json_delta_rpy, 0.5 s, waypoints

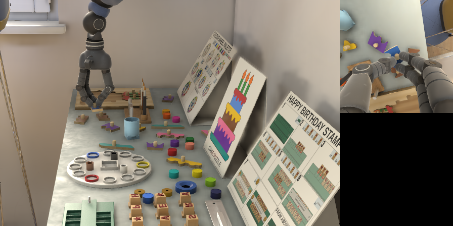R 445 -11 88, 0 -1 -100, -89 45 0, 0, tips 0 -11 176, 15 15 178, -15 8 177. Camera 292 -1866 648, 21 93 -31, 98 -21 2

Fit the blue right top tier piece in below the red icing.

{"arm": {"position": {"x": 78.1, "y": 170.2, "z": -0.1}, "rotation": {"roll": 0.3, "pitch": 0.0, "yaw": -5.9}, "thumb": {"thumb_x": 0.0, "thumb_y": 4.3, "thumb_z": -1.8}, "index": {"index_x": 0.0, "index_y": -5.5, "index_z": -1.7}, "middle": {"middle_x": 0.0, "middle_y": 0.0, "middle_z": -0.2}}}
